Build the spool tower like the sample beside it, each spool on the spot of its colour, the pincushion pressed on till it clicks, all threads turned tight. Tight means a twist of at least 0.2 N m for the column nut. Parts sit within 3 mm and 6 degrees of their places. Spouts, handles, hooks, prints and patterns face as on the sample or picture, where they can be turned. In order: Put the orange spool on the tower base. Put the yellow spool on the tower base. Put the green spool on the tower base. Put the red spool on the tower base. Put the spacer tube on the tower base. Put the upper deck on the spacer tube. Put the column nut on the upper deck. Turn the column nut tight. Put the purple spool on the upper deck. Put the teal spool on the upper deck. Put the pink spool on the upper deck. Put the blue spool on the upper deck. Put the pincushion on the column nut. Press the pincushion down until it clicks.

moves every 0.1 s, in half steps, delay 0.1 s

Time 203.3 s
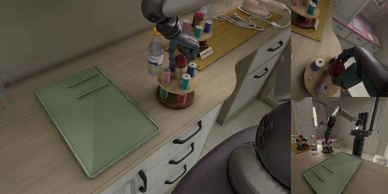C547 R532615399500600500593500537040t515519624i524574625m507574625r490543556l478542551e580523356

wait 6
Rt501512498i499494499m500494499
Rt500504500i500498500m500498500
Rt500499500i500501500m500501500
Rt500497500i500503500m500503500
Rt500495500i500505500m500505500
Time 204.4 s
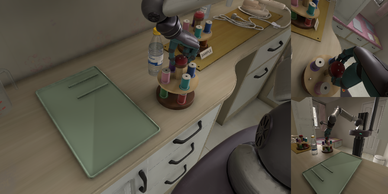C547 R532615399500600500593500537043t515518624i524576625m507575625r490543556l478542551e580523356

Rt500491500i500509500m500509500r500498504l500500503
Rt500494500i500506500m500506500r500499504l501498505
Rr500498507l501497505
Rl501498504
